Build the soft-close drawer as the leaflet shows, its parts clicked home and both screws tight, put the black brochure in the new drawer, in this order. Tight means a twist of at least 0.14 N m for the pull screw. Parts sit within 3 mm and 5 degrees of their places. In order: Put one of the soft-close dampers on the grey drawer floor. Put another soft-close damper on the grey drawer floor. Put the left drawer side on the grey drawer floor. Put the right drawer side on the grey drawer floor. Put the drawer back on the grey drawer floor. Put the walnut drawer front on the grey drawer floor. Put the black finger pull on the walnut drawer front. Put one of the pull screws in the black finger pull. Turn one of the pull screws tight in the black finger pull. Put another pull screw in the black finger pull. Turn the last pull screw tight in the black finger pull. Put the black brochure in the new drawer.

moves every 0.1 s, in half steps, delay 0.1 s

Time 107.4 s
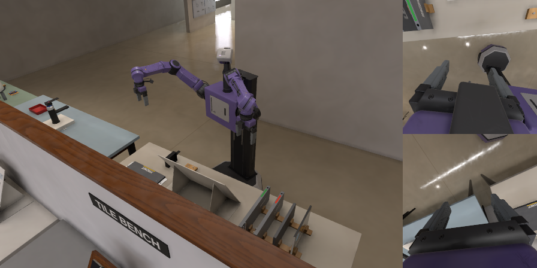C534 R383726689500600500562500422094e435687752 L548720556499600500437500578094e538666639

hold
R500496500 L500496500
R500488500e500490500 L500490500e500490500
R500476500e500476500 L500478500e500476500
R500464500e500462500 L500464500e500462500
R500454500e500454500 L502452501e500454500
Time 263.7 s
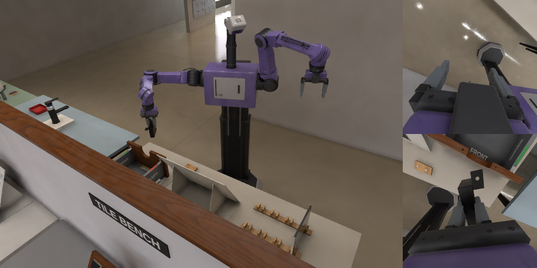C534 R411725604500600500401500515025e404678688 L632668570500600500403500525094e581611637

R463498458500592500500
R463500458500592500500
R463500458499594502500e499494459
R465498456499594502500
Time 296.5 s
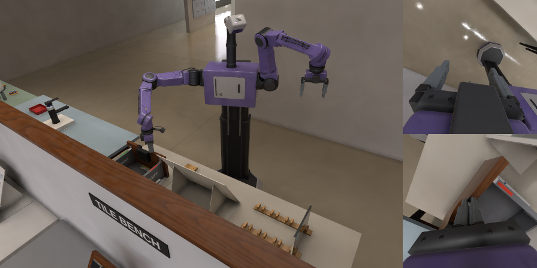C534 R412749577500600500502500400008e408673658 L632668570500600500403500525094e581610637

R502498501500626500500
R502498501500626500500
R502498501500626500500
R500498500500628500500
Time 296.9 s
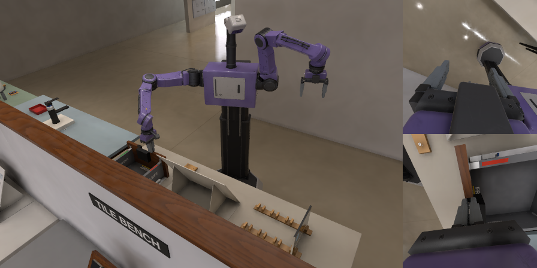C534 R412749577500600500430500428008e408675659 L632668570500600500403500525094e581611637

R500498500500628500500
R500498500500626500500
R500498500498626499500
R500498500498626499500
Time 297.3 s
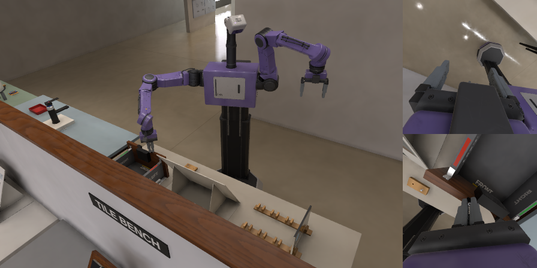C534 R412749577500600500400500499008e408675659 L632668570500600500403500525094e581611637

R500498500500628500500e498510506
R500498500500626500500
R500498500500626500500
R500498500500626500500
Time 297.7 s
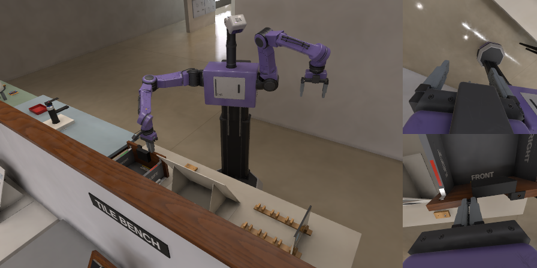C534 R412749577500600499429500570008e408677659 L632668570500600500403500525094e581611637

R500498500500628500500
R500498500500628500500
R500498500500626500500
R500498500500626500500
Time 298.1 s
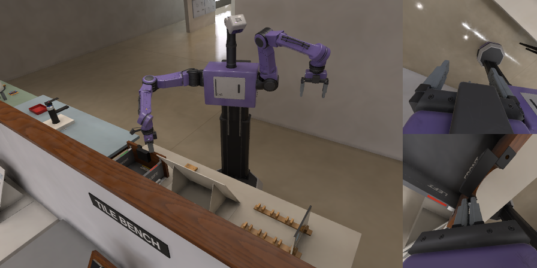C534 R412749577500600500500500600008e407678659 L632668570500600500403500525094e581611637

R500498500500626500500e497514501
R500498500500628500500
R500498500498626499500
R500498500498626499500
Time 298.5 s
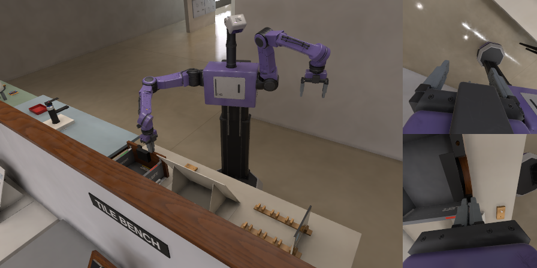C534 R412749577500600500571500570008e407680660 L632668570500600500403500525094e581610637

R500498500500620500500
R500498500500584500500
hold
hold
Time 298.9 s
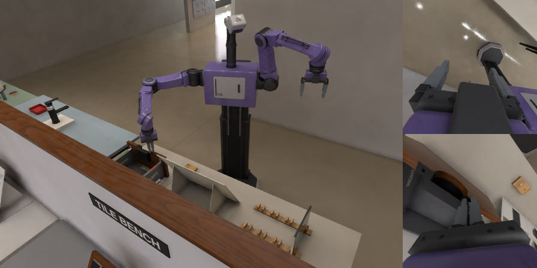C534 R412749577500600500598501521008e407681660 L632668570500600500403500525094e581610637

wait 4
R500496500
hold
hold
R500496500500500500510
R500496500500500500509
hold
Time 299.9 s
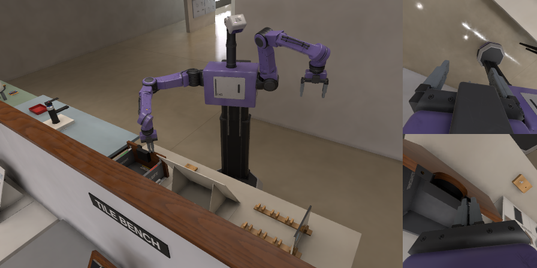C534 R412749577500600500598500521018e407680660 L632668570500600500403500525094e581610637

hold
R500502500500478500500
R500502500500436500500
R500500500500398500500
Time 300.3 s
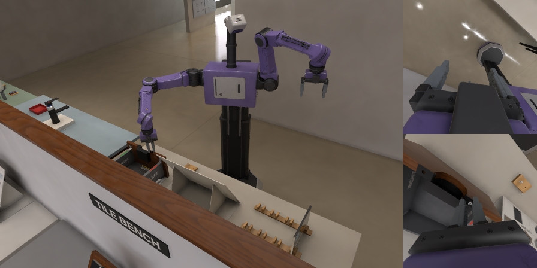C534 R412749577500600500596500528017e407680660 L632668570500600500403500525094e581610637

R502500501500378500500
R502500501500374500500
R502500501500372500500
R500500500500374500500
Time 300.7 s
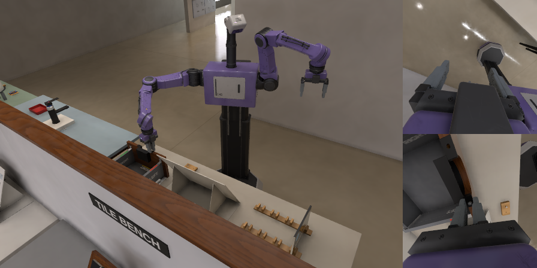C534 R412749577500600500552500586017e407679660 L632668570500600500403500525094e581610637

R500498500500374500500
R500500500499374502500e500496500
R500498500499372502500
R500500500500372500500
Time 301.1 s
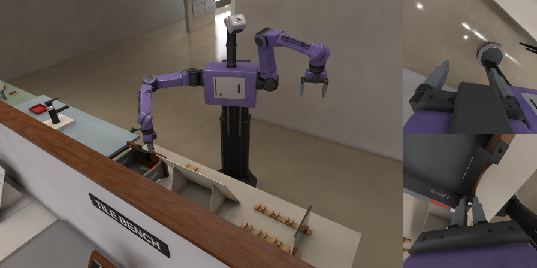C534 R412749577500600499476501597017e408677659 L632668570500600500403500525094e581610637

R500500500500374500500
R500500500500374500500
R500500500499374502500
R500500500500374500500
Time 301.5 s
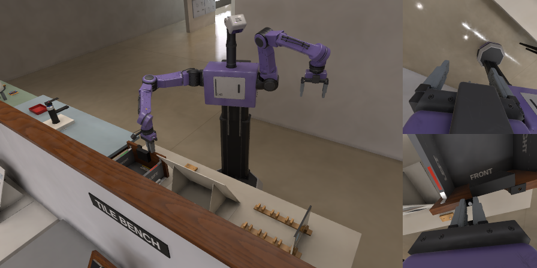C534 R412749577500600500414500551017e408676659 L632668570500600500403500525094e581610637

R500500500500374500500e500500500
R500500500500374500500
R500500500500374500500
R500500500500374500500
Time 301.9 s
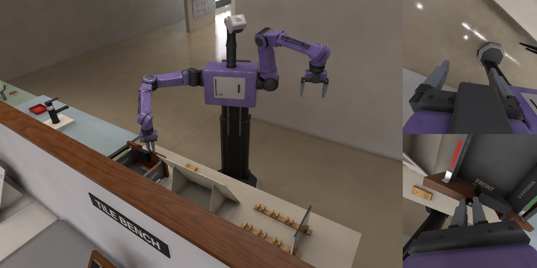C534 R412749577500600500403500475017e408675659 L632668570500600500403500525094e581610637

R500500500500374500500
R500498500500372500500
R499498502500372500500
R500498500500374500500
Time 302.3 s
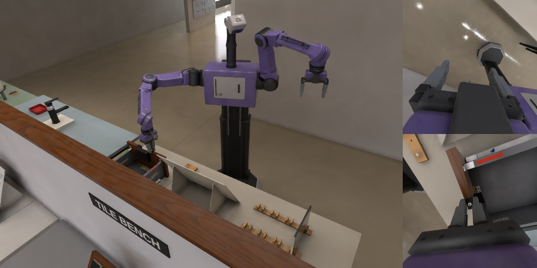C534 R412749577500600500450500413017e408674658 L632668570500600500403500525094e581610637

R500500500500374500500
R500500500500374500500
R500500500499374502500
R500500500500398500500e500500500
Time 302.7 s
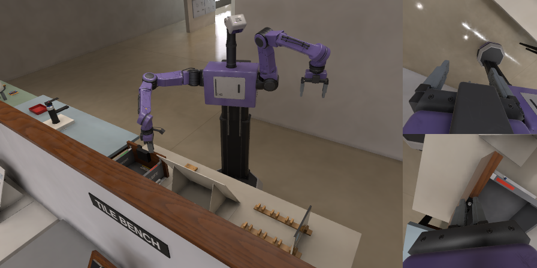C534 R412749577500600500526500403017e408672658 L632668570500600500403500525094e581610637

R502500501500438500500
hold
hold
hold
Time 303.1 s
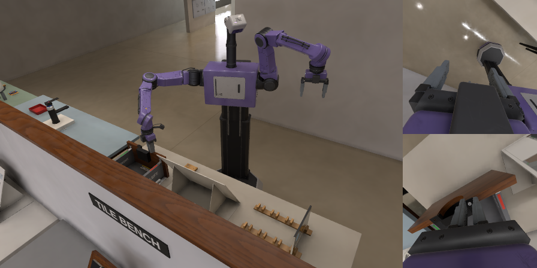C534 R412749577500600500560500420017e408673658 L632668570500600500403500525094e581610637

R500500500500502500483
hold
hold
hold
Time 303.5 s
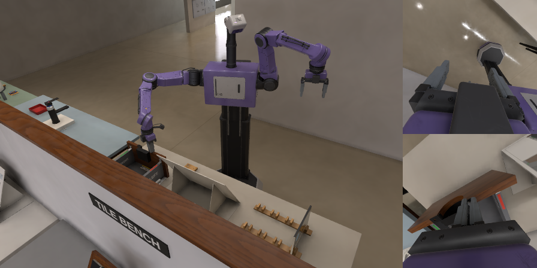C534 R412749577500600500559500419008e408673658 L632668570500600500403500525094e581610637

R500500500500506500500
R500500500500544500500
R500500500500586500500
R500500500500616500500
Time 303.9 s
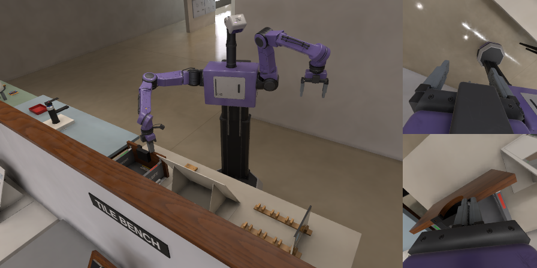C534 R412749577500600500546500411007e408673658 L632668570500600500403500525094e581610637

R500500500500624500500
R500500500500626500500
R500500500500626500500
R500500500500626500500
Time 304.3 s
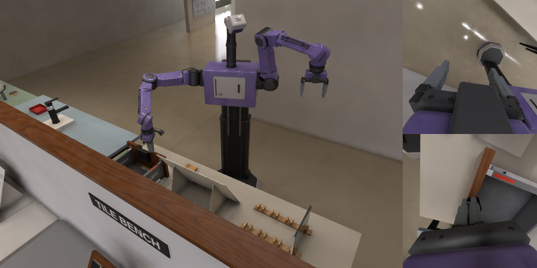C534 R412749577500600500472500404007e408673658 L632668570500600500403500525094e581610637

R500500500500626500500e498512506
R500500500498626499500
R500500500498628499500
R500500500500628500500
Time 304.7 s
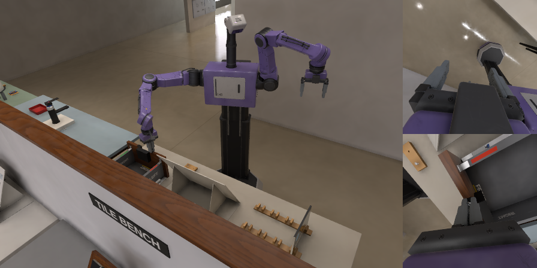C534 R412749577500600500412500452007e408675659 L632668570500600500403500525094e581611637

R500500500500626500500
R500500500500626500500
R500500500500626500500
R500500500500628500500
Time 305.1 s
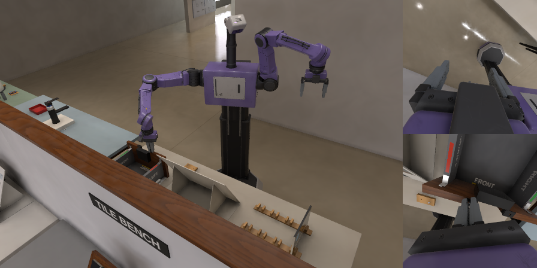C534 R412749577500600499404500529007e408676659 L632668570500600500403500525094e581611637

R500500500500626500500
R500500500500626500500
R500498500500626500500e499510504
R500498500500628500500
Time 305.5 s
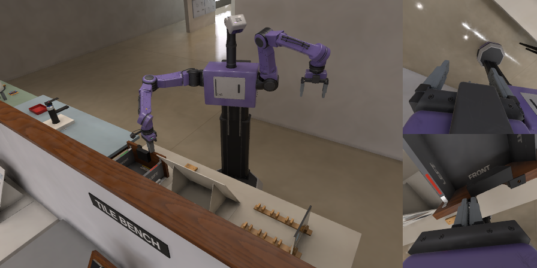C534 R412749577500600500453500588007e408677659 L632668570500600500403500525094e581611637

R500498500498628499500
R500498500498626499500
R500498500498626499500
R500498500501626498500
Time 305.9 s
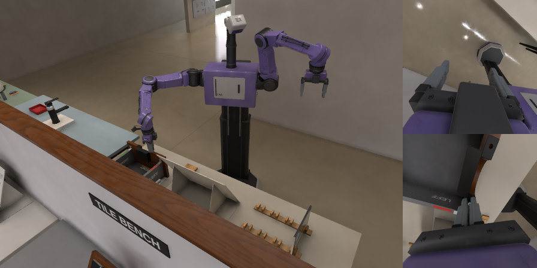C534 R412749577499600499530501595007e407679660 L632668570500600500403500525094e581611637

R500498500501626498500
R500498500500626500500
R500498500500620500500e499512502 Le500498500
R500498500500584500500
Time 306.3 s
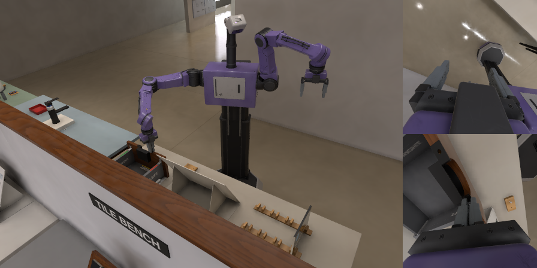C534 R412749577500600500589500546007e407680660 L632668570500600500403500525094e581611637

hold
hold
R500498500500502500500
hold
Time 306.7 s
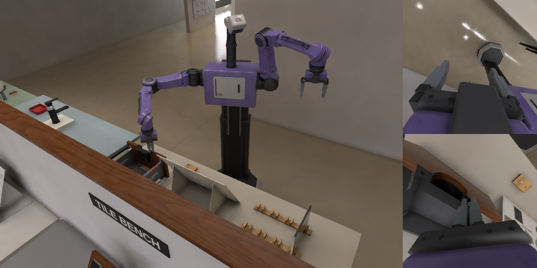C534 R412749577500600500598500520007e407681660 L632668570500600500403500525094e581610637

hold
R500498500500500500510
hold
hold
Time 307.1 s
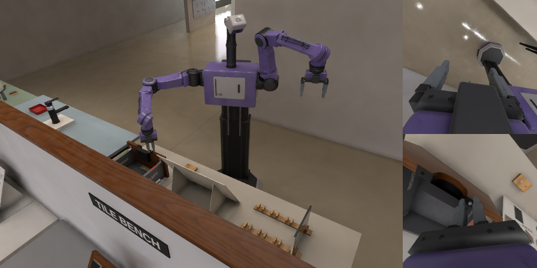C534 R412749577500600500598500520017e407681660 L632668570500600500403500525094e581610637

hold
R500500500500492500500
R500500500500456500500
R500500500500414500500
R502500501500384500500
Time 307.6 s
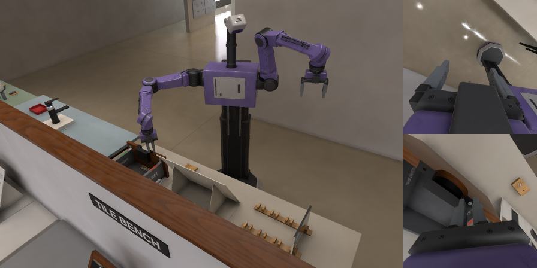C534 R412749577500600500591500542017e407680660 L632668570500600500403500525094e581610637

R502500501500374500500
R500500500500374500500
R500500500500374500500
R500500500500374500500
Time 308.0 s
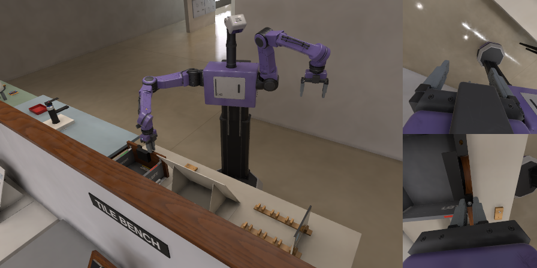C534 R412749577500600500534500594017e407678659 L632668570500600500403500525094e581610637

R500500500500372500500
R500500500499372502500
R500500500499374502500e499500502
R502500501500374500500
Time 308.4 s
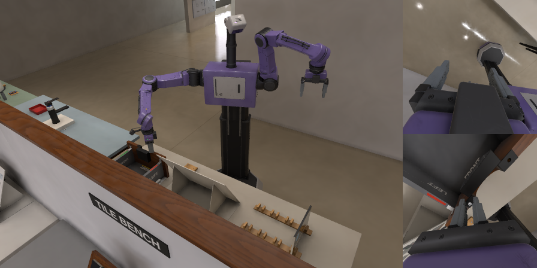C534 R412749577500600500457500590017e408677659 L632668570500600500403500525094e581610637

R500500500500374500500
R500498500500374500500
R500498500500374500500
R500500500500374500500
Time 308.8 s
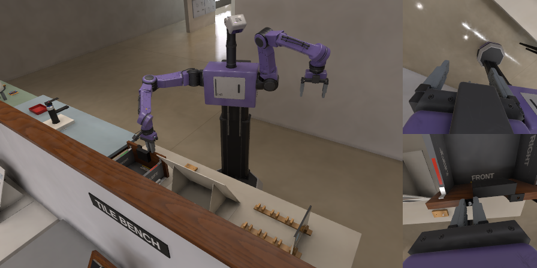C534 R412749577500600500406500533017e408676659 L632668570500600500403500525094e581610637

R500500500500372500500
R500500500500372500500
R500500500500372500500
R500500500500374500500
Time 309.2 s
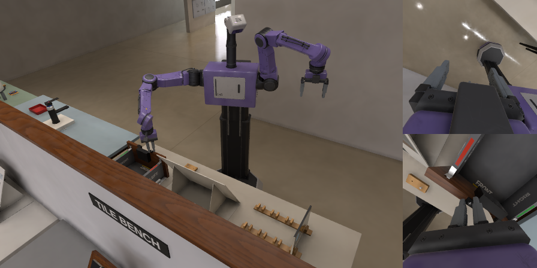C534 R412749577500600500410500456017e408675659 L632668570500600500403500525094e581610637

R500500500500374500500
R500498500500374500500
R500498500500374500500e500500500
R500500500500374500500
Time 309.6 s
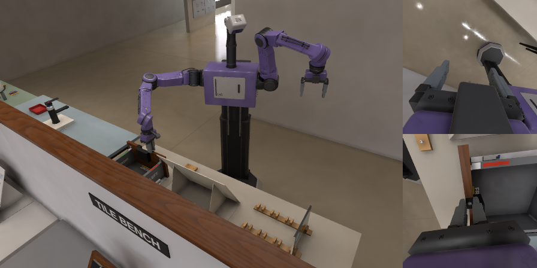C534 R412749577500600500468500405017e408673658 L632668570500600500403500525094e581610637

R499502502500374500500
R500500500500374500500
R502500501500380500500
R500498500500416500500
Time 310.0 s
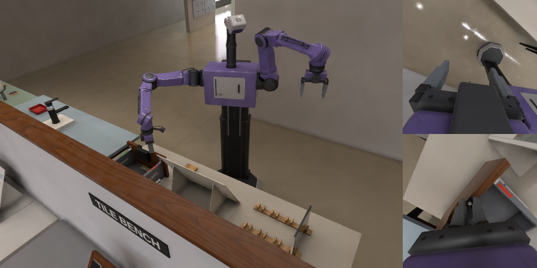C534 R412749577500600500544500410017e408673658 L632668570500600500403500525094e581611637

hold
R500500500
hold
hold
hold
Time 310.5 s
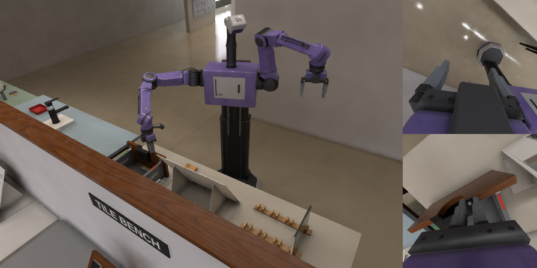C534 R412749577500600500559500419017e408672658 L632668570500600500403500525094e581611637

hold
hold
hold
R502502501500500500482
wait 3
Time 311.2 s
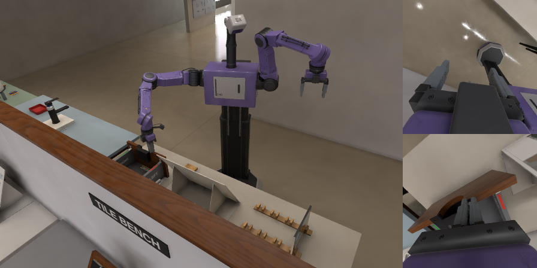C534 R412749577500600500559500419008e408672658 L632668570500600500403500525094e581611637

R502502501500522500500
R502502501500564500500
R502502501500602500500
R502502501500622500500
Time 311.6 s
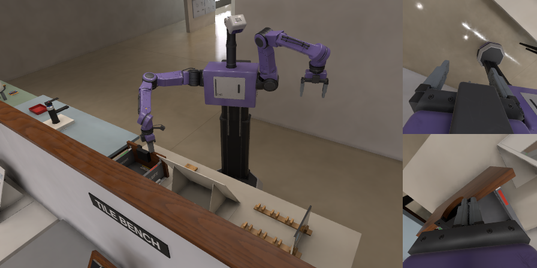C534 R412749577500600500531500405007e408673658 L632668570500600500403500525094e581611637

R502502501500628500500
R502502501501628498500
R502502501501628498500e497516501
R502502501498628499500
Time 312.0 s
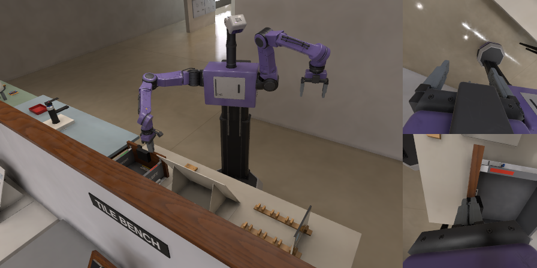C534 R412749577500600500454500411007e408674658 L632668570500600500403500525094e581611637

R502502501500628500500
R502502501498628499500
R502502501501628498500
R500502500500628500500
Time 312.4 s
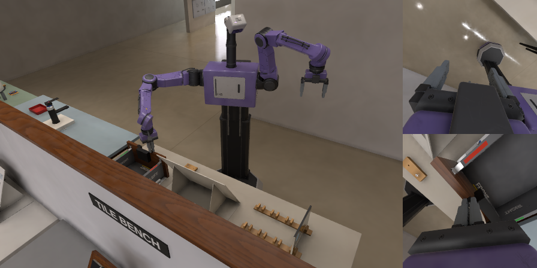C534 R412749577500600499405500470007e408675659 L632668570500600500403500525094e581610637

R500502500500628500500
R500502500500628500500
R500500500500628500500
R500500500500626500500
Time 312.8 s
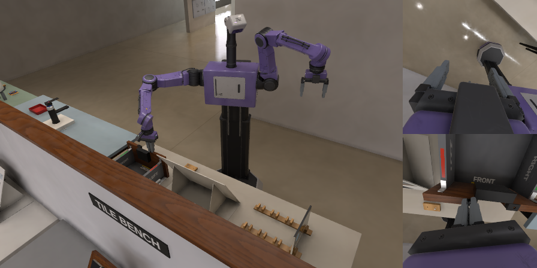C534 R412749577500600500412500547007e408676659 L632668570500600500403500525094e581610637

R500500500500626500500
R500500500500626500500
R500500500498628499500
R500500500498628499500e497514501
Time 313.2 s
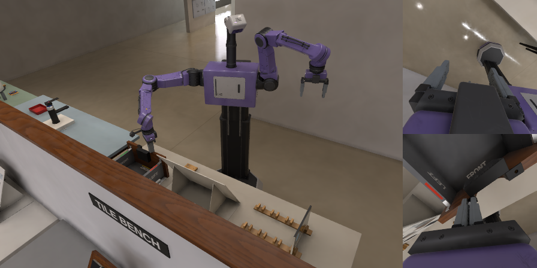C534 R412749577500600500471500596007e408677659 L632668570500600500403500525094e581610637

R500500500500626500500
R500500500501626498500
R500500500500626500500
R500500500500628500500
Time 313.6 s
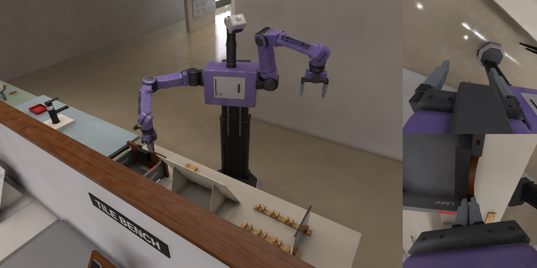C534 R412749577500600500548500588007e407679660 L632668570500600500403500525094e581610637

R500500500500626500500
R502500501499628497500
R500500500498604499500
R500500500500562500500
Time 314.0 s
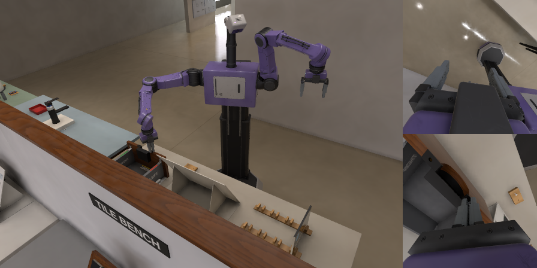C534 R412749577500600499595500530007e407680660 L632668570500600500403500525094e581610637

hold
hold
hold
R502500501500500500513
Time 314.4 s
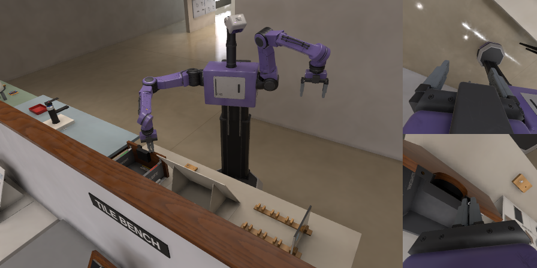C534 R412749577500600500598500521007e407680660 L632668570500600500403500525094e581610637

hold
hold
R500500500
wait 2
R502480501500496500500
